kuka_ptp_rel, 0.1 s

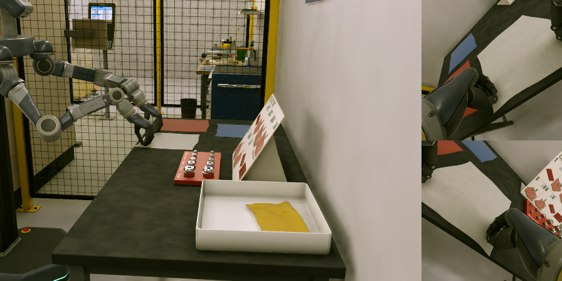R joints 14 51 -45 72 19 -76 27, 643 -101 15, 1 0 -100, 100 7 1, 0, tips 15 41 123, 21 54 124, 4 57 125, -12 53 121, -27 55 109. L joints 26 76 -88 71 48 -61 49, 647 106 15, 1 0 -100, -100 6 -1, 3, tips 15 -38 124, 21 -55 124, 4 -58 125, -12 -55 122, -28 -57 109. Torso joints 536. Base. Camera 1017 -1948 554, -4 96 -27, 100 5 2

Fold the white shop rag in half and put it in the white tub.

R: PTP_REL {A1 0.25, A2 -0.52, A3 -0.12, A4 1.10, A5 -0.29, A6 -0.57, A7 0.22}
L: PTP_REL {A1 0.63, A2 -0.19, A3 -0.15, A4 1.30, A5 -0.44, A6 -0.44, A7 0.59}
L: GRIP(0.4)
L: SET_thumb({thumb_x 0.0, thumb_y -2.5, thumb_z -1.1})
L: SET_index({index_x -0.7, index_y 1.1, index_z -0.5})
